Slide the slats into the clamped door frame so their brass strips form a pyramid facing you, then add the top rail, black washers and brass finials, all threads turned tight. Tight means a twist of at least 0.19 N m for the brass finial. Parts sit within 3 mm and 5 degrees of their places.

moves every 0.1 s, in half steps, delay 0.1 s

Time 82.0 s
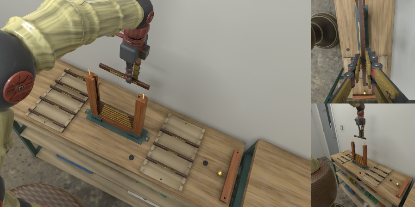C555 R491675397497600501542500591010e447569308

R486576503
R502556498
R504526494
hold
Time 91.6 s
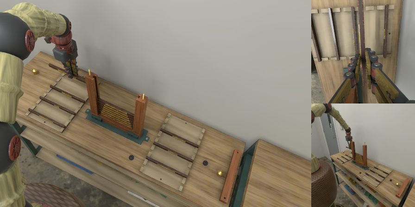C555 R425729441501600502542498591010e427599353

R509380482
R509380480
R515382477
R523382473
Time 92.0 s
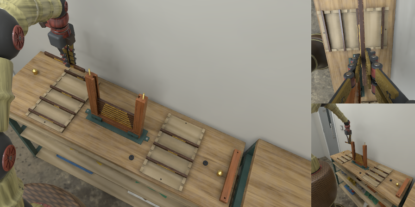C555 R427706437501600501542498591010e428588343

R538390464
R550400458498500502500
R567416449
R581432446498500502500
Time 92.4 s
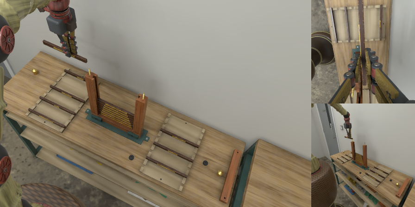C555 R433685431500600501542499591010e431578331

R591452440500500502500
R597468441500500502500
R601482439500500502500
R601492439
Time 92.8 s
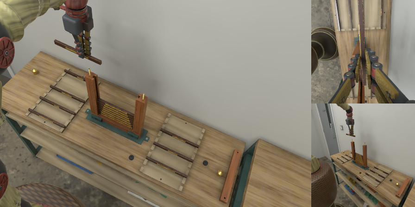C555 R450674420498600502542499591010e437572320

R601496439500500502500
R601498439
R601502439500498500500
R597510443500498500500
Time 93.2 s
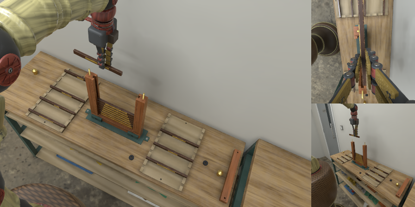C555 R471674408496600502542500591010e442570312

R570540455500500500500
R539570472
R513574489
R502554498
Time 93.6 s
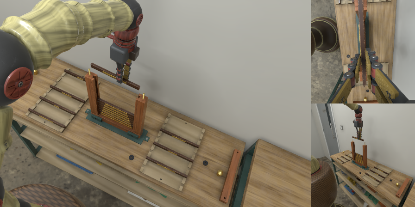C555 R485681399495600502542500591010e447571311

R498526500
hold
hold
R500496496
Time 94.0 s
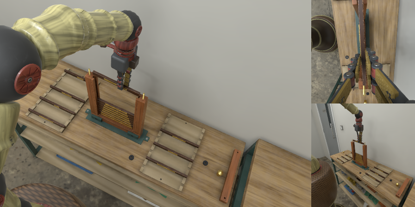C555 R485689399496600502542500591010e448572313

hold
R500506500
R502510500500498502500
R504508498
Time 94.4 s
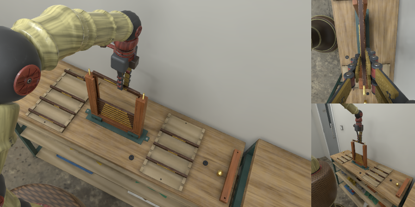C555 R485690399496600502542500591010e448572313

R506502496500500500500
R504504496500500496500
R502512496498500492500
R500528498
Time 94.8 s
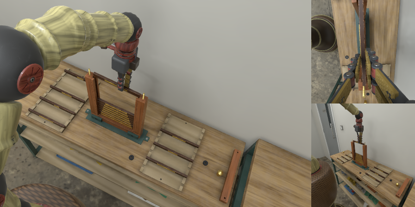C555 R486691399496600501542501591010e449573314

R500554498498498498500
R500584498
R500596498500500498500
R500602498
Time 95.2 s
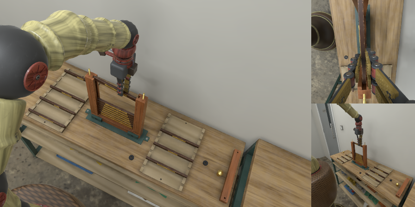C555 R486701399499600500541501591010e450576318

R500600496502500498500
R500584496
R498564496
R498536496
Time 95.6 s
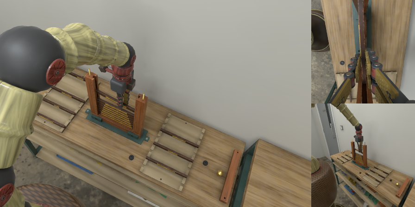C555 R485722399500600500541500591010e453583326

R500518496500500500517
R500508496
hold
hold
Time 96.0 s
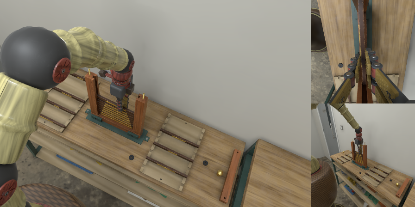C555 R485727399501600500541500591010e454585329

hold
hold
hold
hold
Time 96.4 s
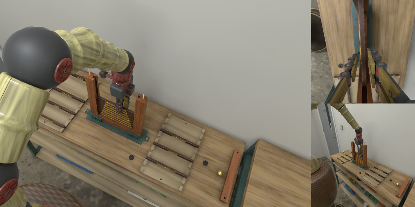C555 R485728399500600500541500591026e454586329

hold
R500474498
R498450492
R486442463
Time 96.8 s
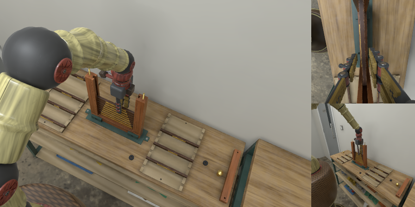C555 R485727399500600500541500591027e454585328

R469456428
R459476404
R463494398
R497518404
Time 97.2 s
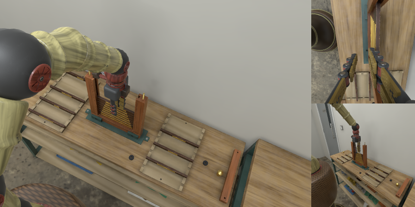C555 R480718387500600501541499591027e448577316

R538536418
R575548438
R592552452
R598550461
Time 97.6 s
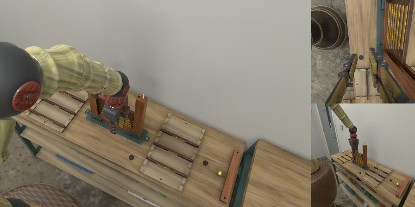C555 R485724370500600501541499591027e451576310

R598550461
R598550461
R598552461
R598552463
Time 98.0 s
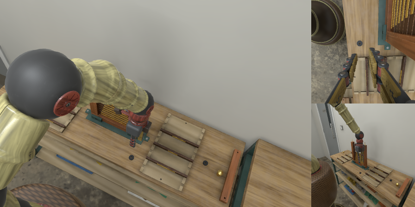C555 R504735363499600500541500591027e464583313

R598552463
R598550463
R598550463
R594548463500502496500
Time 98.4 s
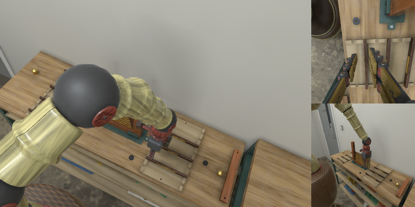C555 R524746355499600500541500591027e479591315

R588544466
R569534473
R547522482
R522510491
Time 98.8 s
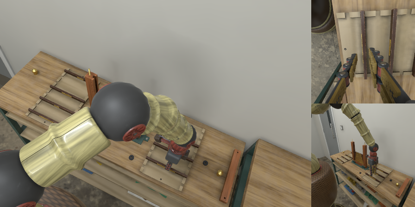C555 R541755349499600500542500591027e491600314

R508500498
hold
hold
hold
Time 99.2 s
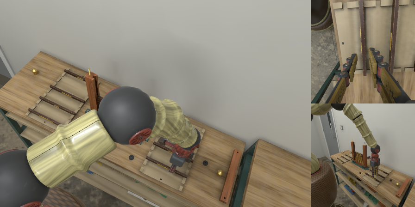C555 R545757347500600500542500591027e494602314

hold
R496498502
hold
hold
hold
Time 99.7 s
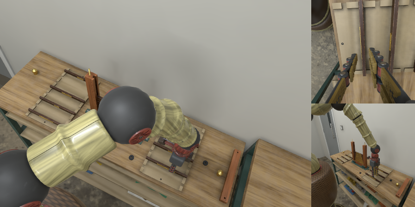C555 R545757348500600500542500591027e493602314

R498508498
R498522498
R498536498
R498536500
R498530500
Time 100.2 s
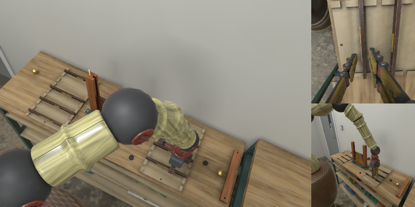C555 R545762348500600500542500591027e495605315

R498518500502500500473
R496508500
R496504498
hold
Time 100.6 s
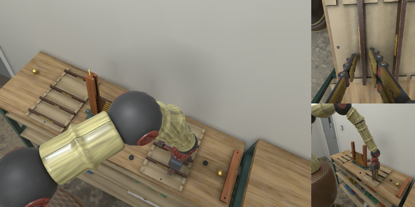C555 R545767348500600501542499591027e498609317

hold
hold
hold
hold
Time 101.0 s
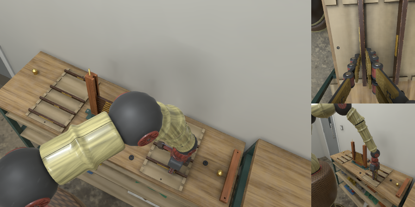C555 R545767348500600501542499591011e498609317

hold
R498472500
R498444500
R498410506
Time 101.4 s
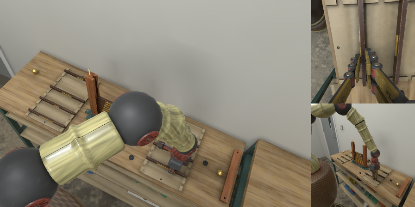C555 R545766348500600501542499591010e497608316

R494394510
R495382516
R495382518
R495380520
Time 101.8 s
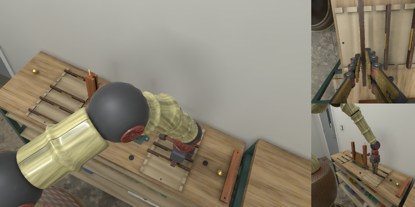C555 R544747350501600501542499591010e489596312

R495380520
R495378520
R493380520
R493380520
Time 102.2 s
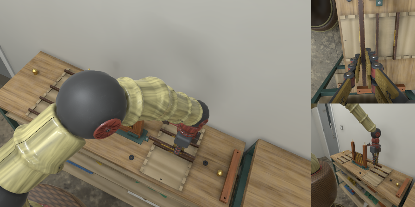C555 R544723354500600501542499591010e479584308

R493380522498500500500
R487382525
R479386529
R464392536
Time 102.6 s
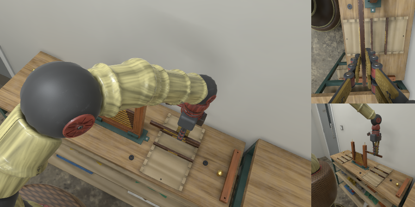C555 R542700358501600500542499591010e470576304

R452400544
R433416553500500502500
R421434558502500504500
R411456562
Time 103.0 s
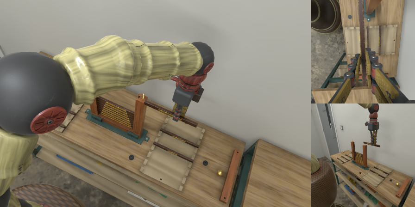C555 R533680367501600500542500591010e461571302

R405470563502500504500
R401484563
R399492563502498504500
R399496561502498504500
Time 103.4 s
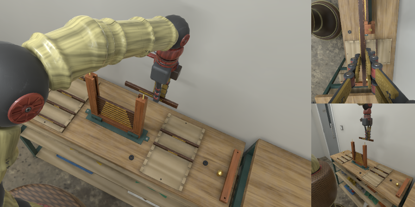C555 R515674380499600500542500591010e453569303

R399500561502500506500
R401502561
R407512557502500504500
R432542543
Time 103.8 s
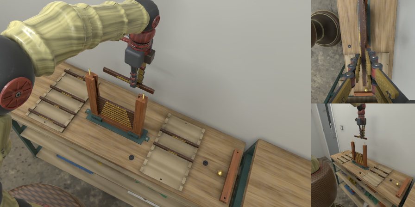C555 R495674393497600501541501591010e448569306

R461570524
R488574507
R502556498
R504528494
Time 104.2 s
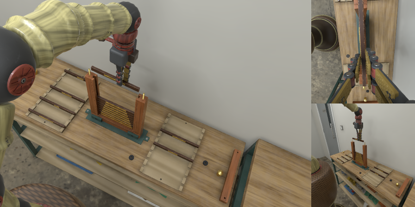C555 R485687400496600501541501591010e448572313

R502506494502500500500
hold
R500498498
hold
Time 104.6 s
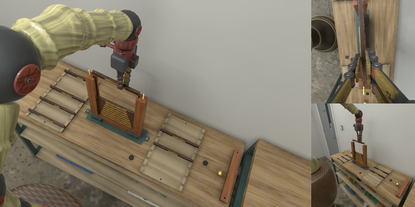C555 R485689399496600502541500591010e448572313

hold
R502498496
R504496496
hold
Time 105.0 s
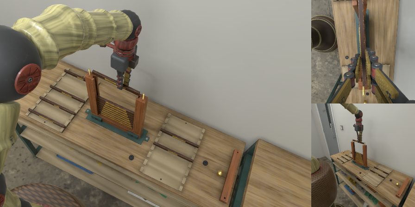C555 R485689399496600502541500591010e448572313

R502496496
hold
hold
R500506498
R500514498502500502500
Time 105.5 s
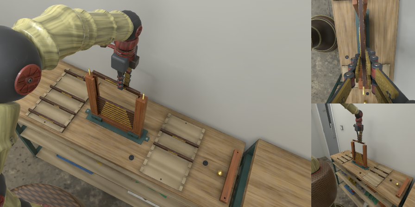C555 R486689399496600502541500591010e448572313

R502514496
R504504496500500500500
R504504496498500496500
R502510498498500494500
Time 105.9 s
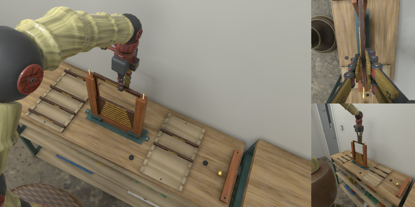C555 R486692399495600502541500591010e449573314

R500526498498500494500
R500548498
R500576498
R500588498500498498500
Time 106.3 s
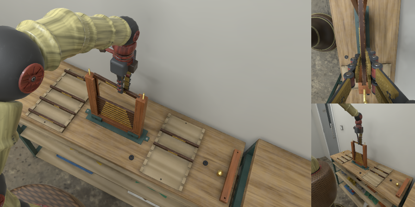C555 R486696399498600501542500591011e449574316

R500594498
R500588498
R500572498
R500550496
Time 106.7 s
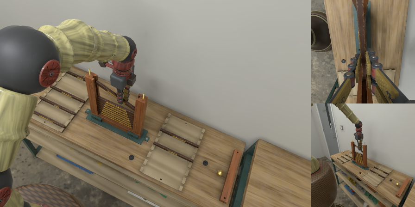C555 R485715399499600500541500591010e452580324

R500530496
R500518496502500500516
R500510496
hold
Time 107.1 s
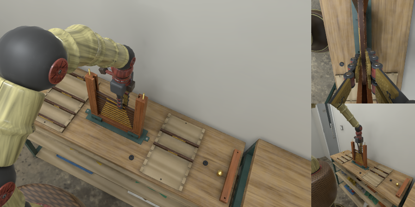C555 R485723399500600501541499591010e453583327

hold
hold
R500496496
hold
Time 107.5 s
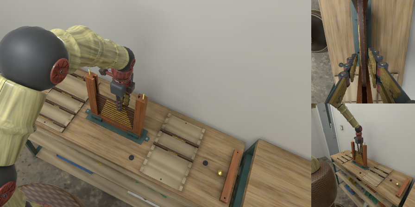C555 R485724399500600501541499591027e454584327

hold
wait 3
R500496496
hold
R500496496
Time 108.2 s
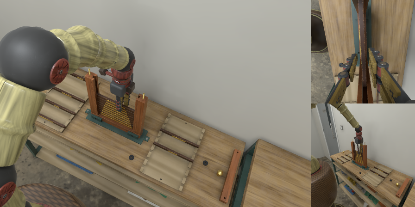C555 R485724399500600501541499591027e454584327

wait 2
R500472496
R498450492
R484442467500500500500
R463456434
